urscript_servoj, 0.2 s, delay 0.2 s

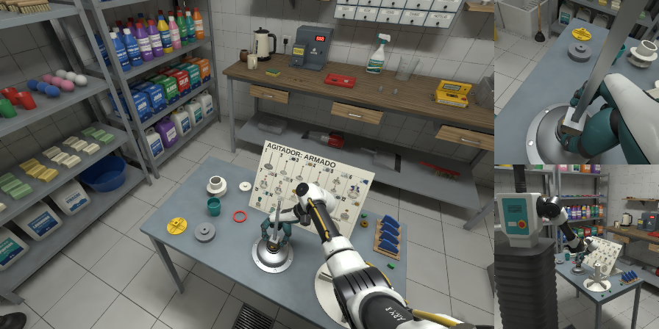R joints 23 19 63 60 -81 -49, 459 -253 92, -28 29 -92, 72 69 0, 43, tips 15 18 124, 24 76 125, 6 76 125, -10 41 65, -21 40 59. Torso joints 455. Base. Head -18 42. Camera 71 -30 845, 71 -23 -67, -31 -95 0
servoj([0.3950, 0.3354, 1.1069, 1.0539, -1.4208, -0.8509])
rq_move(142)
set_thumb([0.015, 0.018, 0.124])
set_index([0.024, 0.076, 0.125])
set_middle([0.006, 0.076, 0.125])
set_ring([-0.010, 0.041, 0.065])
set_little([-0.021, 0.040, 0.059])
set_torso([0.455])
set_base([0.000, 0.000, 0.0000])
set_head([-0.3131, 0.7340])

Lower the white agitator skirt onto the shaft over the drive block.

servoj([0.4260, 0.3976, 1.2080, 1.0443, -1.4747, -0.6768])
rq_move(101)
set_thumb([0.015, 0.010, 0.124])
set_index([0.024, 0.084, 0.125])
set_middle([0.006, 0.083, 0.125])
set_little([-0.021, 0.039, 0.059])
